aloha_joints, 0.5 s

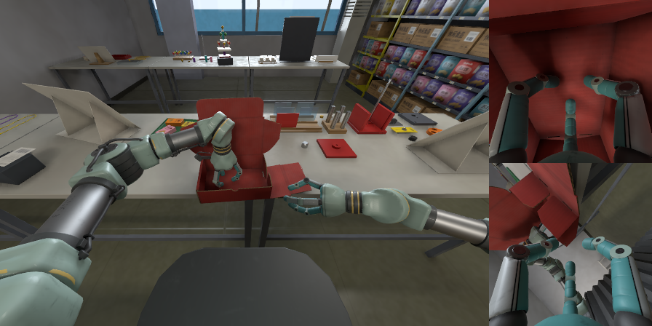R joints 54 74 -76 129 -80 19 26, 416 -150 74, 37 85 -38, -91 25 -33, 43, tips 0 -29 146, 26 15 146, -26 14 146. L joints 80 19 -82 84 -139 115 55, 546 74 15, 2 0 -100, 87 49 2, 43, tips 0 32 145, 25 -14 144, -25 -14 144. Torso joints 245. Base. Head 0 42. Camera 105 -2 507, 74 0 -68, 0 -100 0
[1.405, 0.339, -1.423, 1.464, -2.418, 2.004, 0.953, 0.31, 0.000, 0.032, 0.145, 0.025, -0.014, 0.144, -0.025, -0.014, 0.144, 0.946, 1.285, -1.321, 2.254, -1.394, 0.328, 0.453, 0.30, 0.000, -0.029, 0.146, 0.026, 0.015, 0.146, -0.026, 0.014, 0.146, 0.245, 0.000, 0.000, 0.000, 0.000, 0.742]

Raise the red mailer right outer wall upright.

[1.382, 0.335, -1.428, 1.451, -2.416, 1.990, 0.947, 0.37, 0.000, 0.035, 0.146, 0.030, -0.017, 0.146, -0.029, -0.017, 0.146, 0.281, 1.159, -0.810, 2.210, -0.776, 0.126, -0.090, 0.30, 0.000, -0.030, 0.146, 0.026, 0.015, 0.146, -0.025, 0.014, 0.146, 0.245, 0.000, 0.000, 0.000, 0.000, 0.742]
